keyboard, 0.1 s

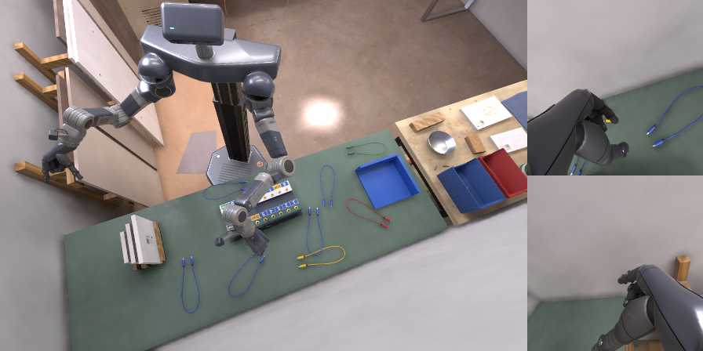R -735 850 302, 7 64 -76, -99 0 -10, 71, tips 15 -12 123, 15 106 124, 6 43 74, -10 41 66, -21 39 60. L -21 1031 68, 0 100 0, -68 0 73, 19, tips 15 -23 125, 15 -72 126, 7 -44 74, -10 -40 66, -21 -39 60. Base. Camera 2131, 1 94 35, 100 -1 0

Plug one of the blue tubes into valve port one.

R> x1 L> z41 thumb 0 10 -1 index 1 -9 -2
